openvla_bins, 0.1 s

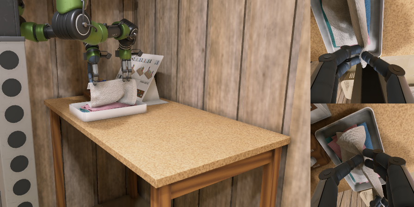R -141 -122 1404, 1 98 22, 31 21 -93, 0, tips 0 -8 143, 12 9 146, -12 10 146. L -274 -97 1319, 0 97 25, 40 23 -89, 0, tips 0 7 143, 12 -10 146, -12 -9 146. Base. Camera 1167, 1 -97 -22

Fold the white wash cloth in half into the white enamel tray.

129 126 126 128 128 128 0 128 128 128 128 128 128 128 128 128 129 126 126 127 128 128 0 128 128 128 128 128 128 128 128 128 128 128 128
